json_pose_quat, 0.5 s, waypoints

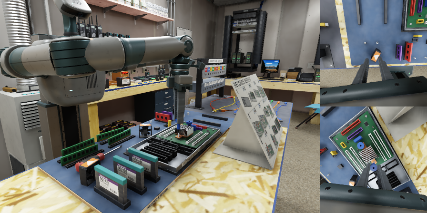R 622 92 107, 0 0 -100, 78 -62 0, 23. L 404 405 116, 0 0 -100, 16 -99 0, 32. Camera 993 -475 325, -61 75 -24, 78 63 0
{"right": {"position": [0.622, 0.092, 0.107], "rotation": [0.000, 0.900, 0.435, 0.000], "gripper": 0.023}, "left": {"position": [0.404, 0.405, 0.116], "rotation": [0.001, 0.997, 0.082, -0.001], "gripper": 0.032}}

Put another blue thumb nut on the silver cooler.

{"right": {"position": [0.623, 0.091, 0.098], "rotation": [0.001, 0.899, 0.438, 0.002], "gripper": 0.000}, "left": {"rotation": [0.000, 0.997, 0.082, -0.001]}}
